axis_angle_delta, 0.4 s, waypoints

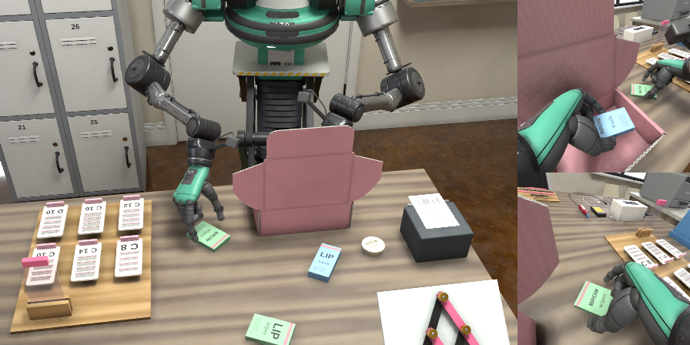R 623 -168 35, 24 32 -92, 81 -59 1, 50, tips 15 3 124, 15 91 126, 6 44 74, -10 40 66, -21 39 60. L 536 22 88, -6 -53 -85, -100 10 1, 26, tips 15 -18 125, 15 -73 125, 6 -45 63, -10 -43 55, -22 -42 51. Base. Camera 1628 -25 937, -80 -2 -60, -3 100 0

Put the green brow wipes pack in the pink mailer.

right position: 0.1 0.0 -1.7; rotation: 0.02 -0.87 -0.49 0.1; gripper: 3.4; thumb: 0.0 1.2 0.0; index: 0.0 -1.0 0.0; middle: 0.0 0.0 0.0; ring: 0.0 0.0 0.0; little: 0.0 0.0 0.0
left position: 0.0 0.0 -5.7; rotation: -0.48 -0.02 0.88 0.1; gripper: 1.1; thumb: 0.1 -1.1 -0.1; index: 0.1 1.1 -0.2; ring: 0.0 0.0 0.0; little: 0.0 0.0 0.0
base: 0.0 0.0 0.0
